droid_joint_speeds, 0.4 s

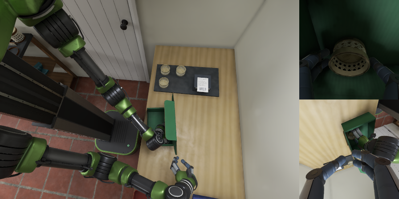R joints 10 24 91 29 -87 -166, 618 -186 1079, -18 57 -80, -97 3 25, 13, tips 0 -16 145, 12 14 146, -12 15 146. L joints -40 25 50 -38 -97 -33, 538 -30 834, 31 4 -95, -14 99 0, 82, tips 0 51 145, 12 -49 147, -12 -49 147. Torso joints 752. Base. Camera 533 -165 1881, -13 33 -93, 99 15 -9

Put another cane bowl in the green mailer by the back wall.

[0.00, 0.00, 0.00, 0.00, 0.00, 0.00, 0.89, 0.000, 0.000, 0.000, 0.000, 0.000, 0.000, 0.000, 0.000, 0.000, -0.10, -0.44, 1.06, -0.09, -0.34, -0.14, 0.34, 0.000, 0.000, 0.000, 0.000, 0.000, 0.000, 0.000, 0.000, 0.000, 0.000, 0.000, 0.000, 0.000]
